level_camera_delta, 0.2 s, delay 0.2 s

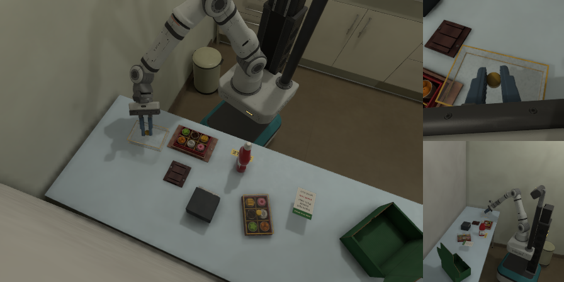R -235 828 470, 5 64 -76, -100 -2 -8, 18. Base. Camera 1618, 2 88 47, 100 -3 0

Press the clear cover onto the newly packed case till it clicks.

R595495501500507500482
